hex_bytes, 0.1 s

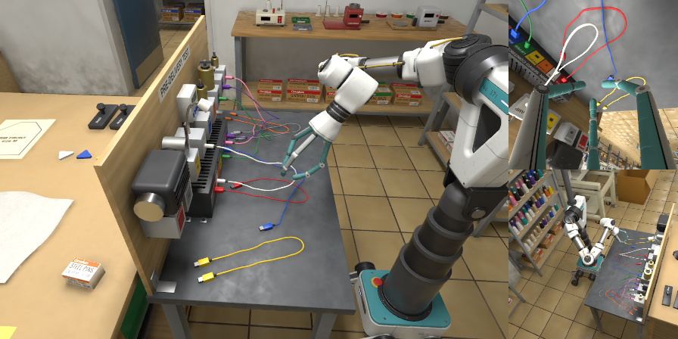R 103 580 684, -54 84 -11, 32 8 -94, 38, tips 0 -24 200, 22 13 200, -22 13 200. Base. Camera 740, 0 64 77, 100 -1 0

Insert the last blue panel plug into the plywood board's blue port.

7CE8A48AF7D67F27F7E50800815804800800800800800800800800800
